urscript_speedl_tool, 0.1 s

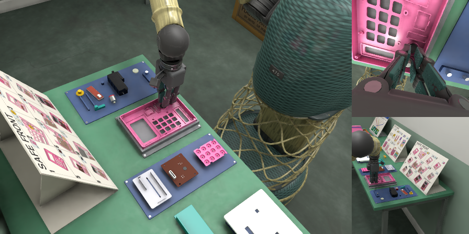R 36 762 687, 0 100 1, -58 -1 81, 11. Camera 799, 7 78 62, 100 -8 0

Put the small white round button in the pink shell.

speedl(in_tool([-0.003, 0.005, 0.016, 0.00, 0.00, 0.00]), a=5)
rq_move(235)
